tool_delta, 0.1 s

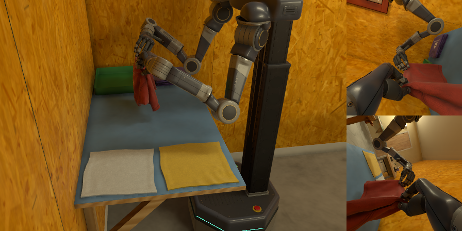R -151 518 1439, -39 66 -64, 42 -48 -77, 3, tips 17 35 125, 22 53 126, 4 53 126, -13 48 122, -28 49 109. L -129 519 1284, -56 66 50, -18 49 -85, 2, tips 16 -34 125, 22 -51 126, 3 -52 127, -13 -48 122, -28 -49 109. Base. Camera 1564, 0 50 87, 100 1 0

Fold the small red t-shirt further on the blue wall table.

R501500499500500500497t502536483i496478490m501489494r501498499l500501500 L501500499500500500498t503464482i496522490m501513492r500501499l500500500 B474483500
